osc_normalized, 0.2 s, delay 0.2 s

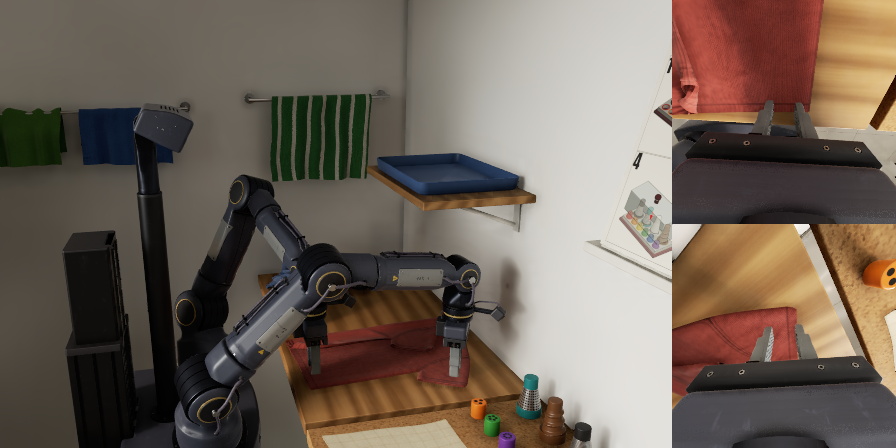R 608 -190 38, 0 0 -100, -50 -87 0, 31. L 302 -103 39, 2 0 -100, -2 -100 0, 30. Base. Camera 68 -1358 729, 22 94 -27, 97 -23 -1

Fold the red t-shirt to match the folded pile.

[0.000, 0.000, 0.000, 0.000, 0.000, 0.000, 0.43, -0.001, -0.007, -0.002, 0.000, 0.000, 0.000, 0.46, 0.000, 0.000, 0.000]
